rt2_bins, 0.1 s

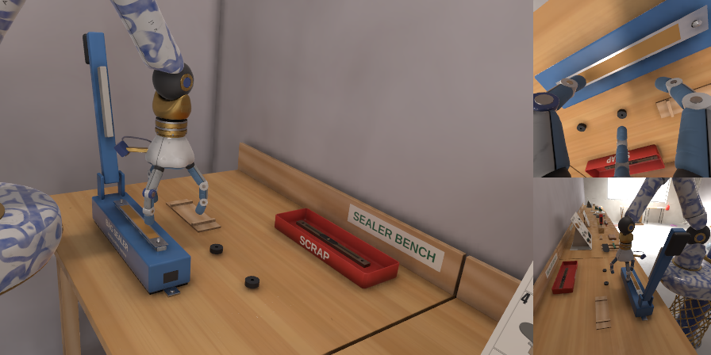R 424 -9 103, -3 -1 -100, 82 56 -3, 108, tips 0 -64 147, 52 30 147, -53 31 147. Base. Camera 57 -813 490, 57 75 -33, 81 -57 9

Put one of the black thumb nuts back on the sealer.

0 134 125 127 128 128 149 92 128 130 128 126 127 128 130 127 128 128 128 128
